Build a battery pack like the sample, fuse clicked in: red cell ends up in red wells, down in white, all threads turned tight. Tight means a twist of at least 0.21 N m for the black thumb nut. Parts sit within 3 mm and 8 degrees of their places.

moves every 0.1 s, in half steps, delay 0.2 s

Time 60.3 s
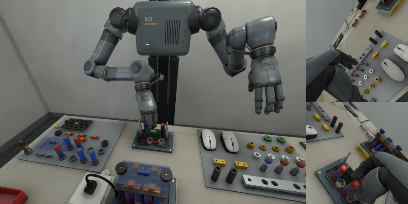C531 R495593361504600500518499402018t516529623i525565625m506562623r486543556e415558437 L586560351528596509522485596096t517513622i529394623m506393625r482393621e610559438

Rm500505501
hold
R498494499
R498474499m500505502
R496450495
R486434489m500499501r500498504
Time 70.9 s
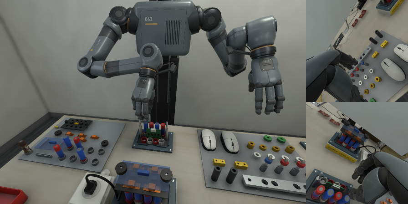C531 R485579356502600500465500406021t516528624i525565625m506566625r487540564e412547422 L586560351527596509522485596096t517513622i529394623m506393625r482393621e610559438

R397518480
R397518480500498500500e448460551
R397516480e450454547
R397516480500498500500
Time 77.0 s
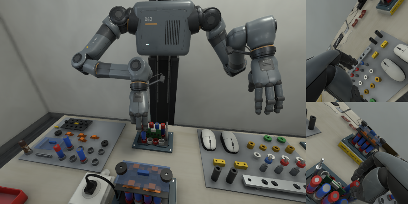C531 R488589352501600500496500400010t516533623i525559625m506559624r486543556e410546423 L586560351528596509522485596096t517513622i529394623m506393625r482393621e610559438

R500510500
R500512500
R500512500
R500510500
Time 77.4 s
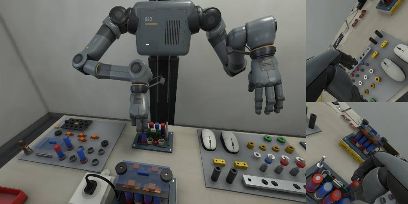C531 R488592352501600500495500400010t516533623i525559625m506559624r486543556e410547424 L586560351528596509522485596096t517513622i529394623m506393625r482393621e610559438

R500506500
hold
hold
hold
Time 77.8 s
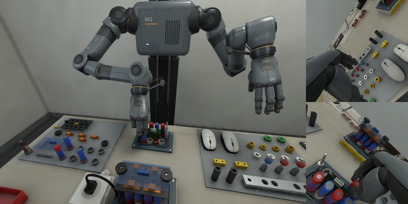C531 R488593352501600500496500400010t516533623i525559625m506559624r486543556e411548424 L586560351528596509522485596096t517513622i529394623m506393625r482393621e610559438

Rt501509498i500495499m500497499
Rt500504499i500498499m500499499
Rt500499500i500501500m500501500
Rt500499500m500501500
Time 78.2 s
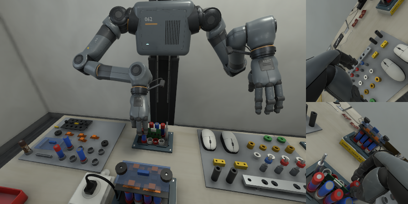C531 R488593352501600500496500400011t516532623i525560625m506560624r486543556e411548424 L586560351528596509522485596096t517513622i529394623m506393625r482393621e610559438

Rt500498500i500502500m500502500
Rt500498500i500502500m500502500
Rt500496500i500504500m500504500
Rt500498500
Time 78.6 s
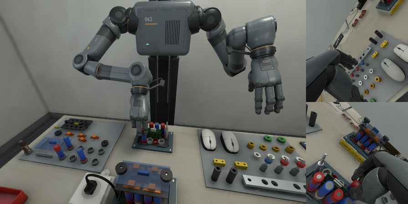C531 R488593352501600500496500400015t516530623i525562625m506562624r486543556e410548424 L586560351528596509522485596096t517513622i529394623m506393625r482393621e610559438

Ri500503500r500498504
Rt501500500r500497506
Rr500498507
Rr500499506
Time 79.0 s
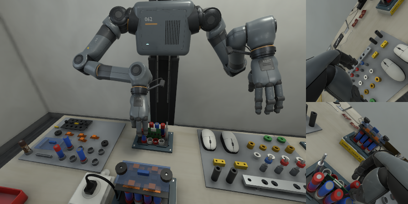C531 R488593352501600500496500400021t516528623i525565625m506565624r487541559e410548424 L586560351528596509522485596096t517513622i529394623m506393625r482393621e610559438

R500498500
R500480500
R498458499
R489438496r500500501
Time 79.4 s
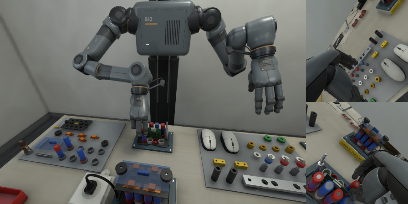C531 R487592351501600500495500400021t517528623i525565625m506565624r487540565e410547424 L586560351528596509522485596096t517513622i529394623m506393625r482393621e610559438

R473430491500502500500e477470491
R446452481r500500501
R424482471500502500500
R412506468500504500500
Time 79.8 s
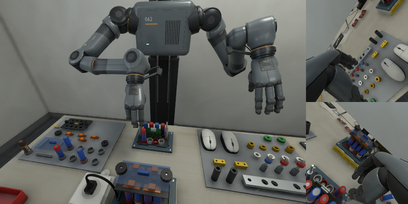C531 R481579349501600500495500400021t517528623i525565625m506565624r487540566e406542423 L586560351527596509522485596096t517513622i529394623m506393625r482393621e610559438

R410516467
R410520467500502500500
R412520468500502500500e472470523
R412520468500504500500
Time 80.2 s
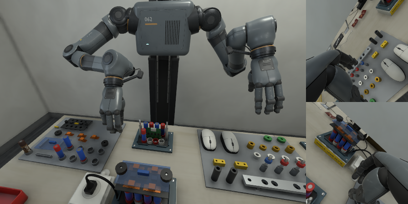C531 R462582341501600500493500400021t517528623i525565625m506565624r487540566e398536430 L586560351527596509522485596096t517513622i529394623m506393625r482393621e610559438

R410518467500504500500
R418520469
R425518473500502500500
R441514478
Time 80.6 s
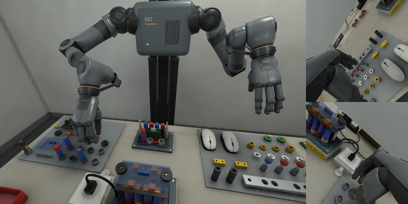C531 R443586334501600500491501400021t517528623i525565625m506565624r487540566e394531434 L586560351527596509522485596096t517513622i529394623m506393625r482393621e610559438

R456508483500502500500
R476504490
hold
hold
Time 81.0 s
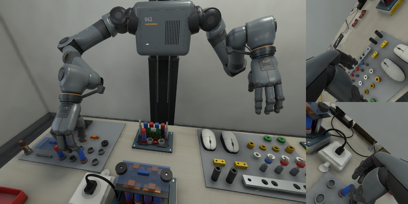C531 R433589330502600501490501401021t517528623i525565625m506565624r487540566e393530434 L586560351528596509522485596096t517513622i529394623m506393625r482393621e610559437

hold
R502514501501502503500
R502530501
R500532500
R499526502
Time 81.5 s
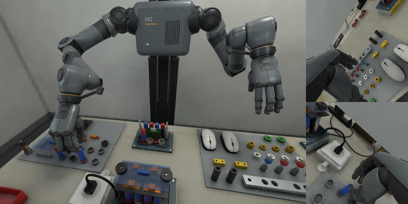C531 R433591330500600501489501401021t517528623i525565625m506565624r487540566e394532434 L586560351528596509522485596096t517513622i529394623m506393625r482393621e610559437

R499514502
hold
R500500500
hold
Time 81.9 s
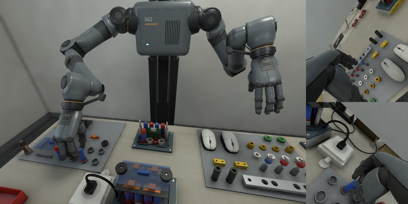C531 R433595330500600501489501401021t517528623i525565625m506565624r487540566e395533434 L586560351528596509522485596096t517513622i529394623m506393625r482393621e610559437

Rt500503500i500496500m500497500
Rt500505500i499494500m500495500
hold
Rt500504500i499494500m500495500
Rt500499500i500499499m500495500
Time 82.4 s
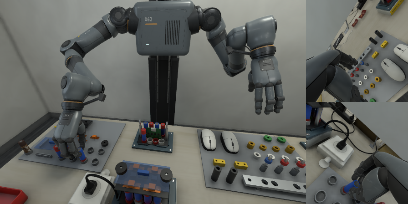C531 R433596330500600501489501401014t517531624i525561625m506561625r487540566e395533434 L586560351528596509522485596096t517513622i529394623m506393625r482393621e610559437

Ri500499499m500495500
Rt501505499i500496499m500499499
Rt501511497i499494498m500499498r500500498
Rt501512497r500500497
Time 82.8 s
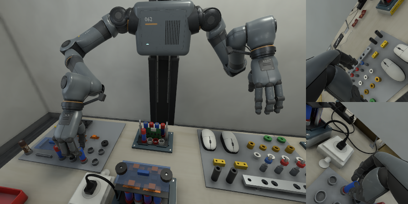C531 R433595330500600501489501401013t517529624i525560625m506558625r487540566e395533434 L586560351528596509522485596096t517513622i529394623m506393625r482393621e610559437

hold
Rt501509498i499494499m500497499r500500497
Rr500500497
Rm500496499
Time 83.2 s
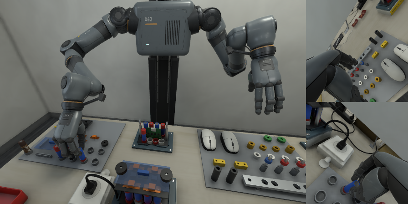C531 R433596330500600501489501401011t516532623i525560625m506559624r487540563e395533434 L586560351528596509522485596096t517513622i529394623m506393625r482393621e610559437

R502496501t502510498i499493498r500500497
R506476501t502510497
R517456503r500501497
R549460511t502511497e500492488
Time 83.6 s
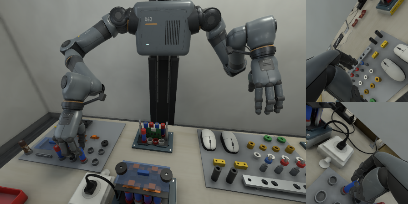C531 R433594330500600501488501401011t516532624i525559625m506559625r487540560e394533434 L586560351528596509522485596096t517513622i529394623m506393625r482393621e610559437

R582474519i499492497m500496498r500501498e511508481
R600488523t502512497r500501499e523524477
R605496524r500501499e530532474
R605500524t502513496r500501499
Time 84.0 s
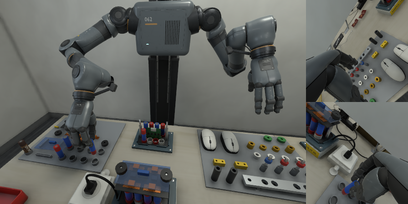C531 R449587334500600501488501401011t516532624i525559625m506559624r487542557e396534431 L586560351528596509522485596096t517513622i529394623m506393625r482393621e610559438

R604500525
R604500525
R604500525
R605502524e555528459
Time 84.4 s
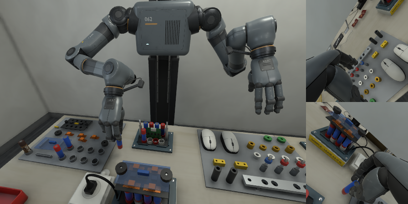C531 R472587340500600501488501401010t516532623i525559625m506559624r486543556e406542424 L586560351528596509522485596096t517513622i529394623m506393625r482393621e610559438

R602502524501498503500e558524458
R598500524e560522462
R590500521500500500500e561520469
R570502516e548516478
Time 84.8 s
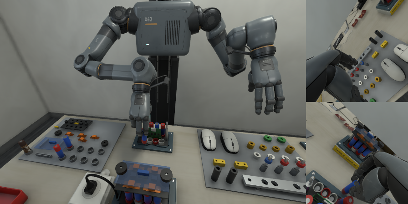C531 R494587346499600501489501401010t516532623i525559625m506559624r486543556e419548416 L586560351528596509522485596096t517513622i529394623m506393625r482393621e610559437

R547504512e534510486
R522504506
R506502501
hold
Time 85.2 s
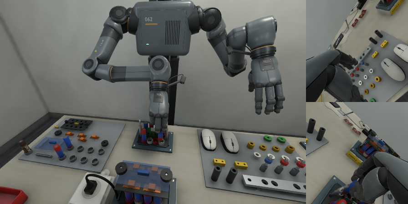C531 R505588348499600501489501401010t516532623i525559625m506559624r486543556e427551412 L586560351528596509522485596096t517513622i529394623m506393625r482393621e610559437

R500500500
hold
R500502500496500500500
R499506502494500499500
R499510502
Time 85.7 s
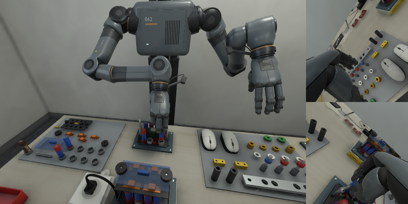C531 R505588348499600500489500401010t516532623i525559625m506559624r486543556e427551413 L586560351528596509522485596096t517513622i529394623m506393625r482393621e610559438

R499512502
R500512500
R500510500499500502500
R500510500
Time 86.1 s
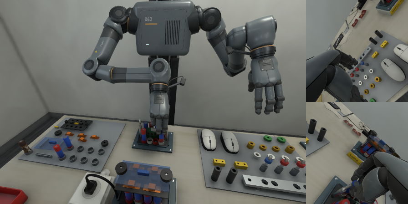C531 R505590349500600498489498401010t516532623i525559625m506559624r486543556e426552414 L586560351528596509522485596096t517513622i529394623m506393625r482393621e610559438

R500510500t502511497i499491497
R500510500
hold
hold
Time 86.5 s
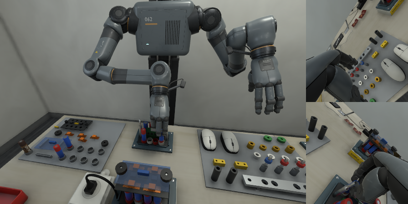C531 R505593349499600498489498401010t516532624i525559625m506559624r486543556e427552414 L586560351528596509522485596096t517513622i529394623m506393625r482393621e610559438

Rt501510497i499492497
Rt501505499i500496499m500498500
Rt500499500i500501500m500501500
R500500500
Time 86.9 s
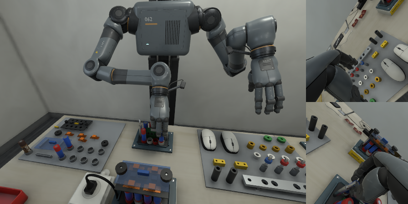C531 R505593349499600498489498401011t516532624i525559625m506559624r486543556e427552414 L586560351528596509522485596096t517513622i529394623m506393625r482393621e610559438

Rt500499500i500502500m500502500
Rt500498500i500502500m500502500
Rt500496500i500504500m500504500
Rt501495500i501506500m500505500r500499504
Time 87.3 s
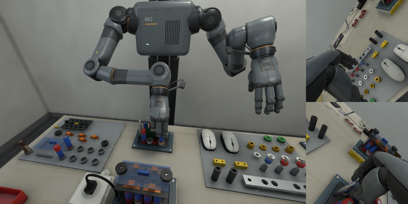C531 R505593348499600498489498401014t516531624i525561625m506561625r486543556e427552414 L586560351528596509522485596096t517513622i529394623m506393625r482393621e610559438

Rt501495500i500504500r500498506
Rt501495500m500502500r500497507
Ri500500499r500499506
Rr500500504
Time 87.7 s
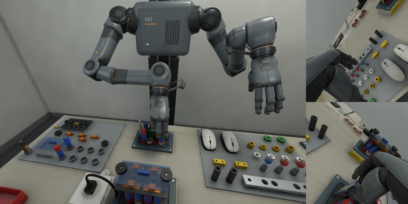C531 R505593348499600498489498401021t517528623i525566625m506566625r487541561e427552414 L586560351528596509522485596096t517513622i529394623m506393625r482393621e610559438

Rt499499501
R494486499r500500502
R487468499500496500500r500500501
R456468495500484500500t500501500
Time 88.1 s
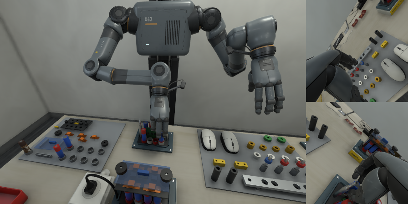C531 R505593349499600498489498401024t517525624i525566624m506566625r487540566e426552414 L586560351527596509522485596096t517513622i529394623m506393625r482393621e610559438

R418484488501470498500t500502500e411458531
R392496486501460498500t500503500e392440547
R378500485501454498500e393428557
R377502484503452499500e404418559
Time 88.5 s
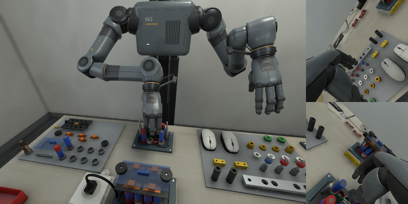C531 R493588346500600498505498400023t517526624i525566624m506566625r487540567e410544420 L586560351527596509522485596096t517513622i529394623m506393625r482393621e610559438

R379500483503452499500e421408550
R377500484503452499500
R375500483501452498500
R380500482500456500500
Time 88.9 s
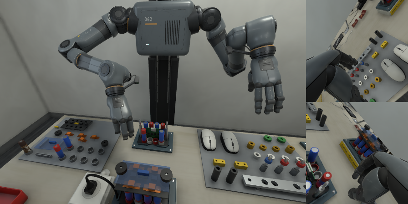C531 R466589343501600500540500408021t517528624i525566624m506566625r487540567e392524430 L586560351527596509522485596096t517513622i529394623m506393625r482393621e610559438

R387500483500458500500
R390502485502458501500
R390500485502456501500
R396500486503456499500
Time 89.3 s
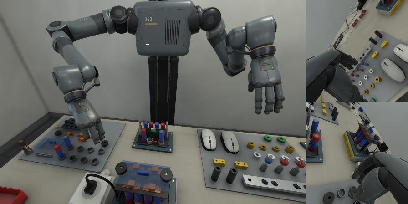C531 R440589339501600500568499426021t517528624i525566624m506566625r487540567e388510432 L586560351528596509522485596096t517513622i529394623m506393625r482393621e610559438

R408500489503460499500
R422502490502468501500
R440502492502476501500
R460502497502484501500
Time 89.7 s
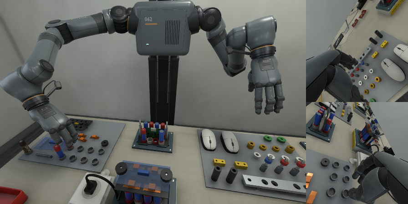C531 R418589335501600501587500450021t517528624i525566624m506566625r487540567e390513427 L586560351528596509522485596096t517513622i529394623m506393625r482393621e610559438

R482500499
hold
R500500500
hold
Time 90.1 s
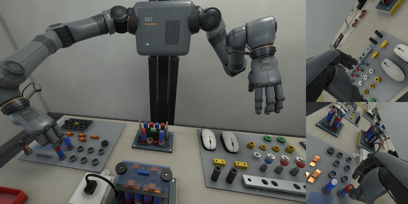C531 R411589334501600501591500458021t517528624i525566624m506566625r487540567e392514424 L586560351528596509522485596096t517513622i529394623m506393625r482393621e610559438

R500506500
R499520502
R499530502
R500530500497500501500
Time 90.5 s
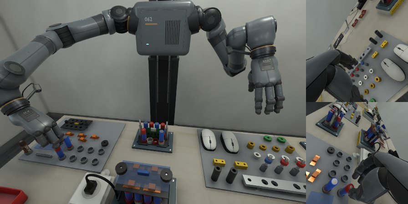C531 R410591334500600502591500458021t517528624i525566624m506566625r487540567e392515424 L586560351528596509522485596096t517513622i529394623m506393625r482393621e610559438

R500522500
R502510501500500500500
hold
hold
